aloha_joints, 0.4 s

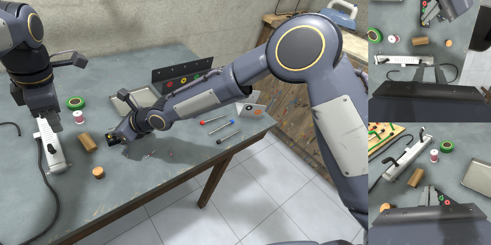R joints -19 66 4 83 -29 -4 -4, 609 127 53, 49 54 -68, 74 -67 0, 2. L joints 16 43 28 72 -40 75 -64, 570 251 170, -1 0 -100, -99 -13 1, 26. Torso joints 475. Camera 165 147 554, 60 -36 -72, -39 -91 14
[0.279, 0.755, 0.485, 1.253, -0.700, 1.314, -1.122, 0.24, -0.336, 1.146, 0.066, 1.454, -0.510, -0.062, -0.067, 0.02, 0.475]

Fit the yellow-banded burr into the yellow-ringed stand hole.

[0.279, 0.755, 0.485, 1.253, -0.700, 1.314, -1.122, 0.24, -0.337, 1.168, 0.058, 1.446, -0.508, -0.078, -0.068, 0.00, 0.475]
